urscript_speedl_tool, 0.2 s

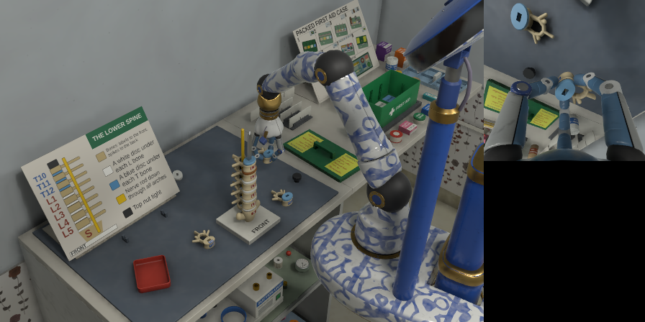R 78 1189 1579, 1 100 -1, -73 2 69, 31, tips 0 -19 146, 22 12 146, -23 13 146. Base. Camera 2102, 0 61 79, 100 1 0

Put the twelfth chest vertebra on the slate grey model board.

speedl(in_tool([0.000, 0.001, 0.203, 0.00, 0.00, 0.00]), a=5)
rq_move(226)
set_thumb([0.000, 0.000, 0.000])
set_index([0.000, 0.000, 0.000])
set_middle([0.000, 0.000, 0.000])
set_base([0.000, 0.000, 0.00])
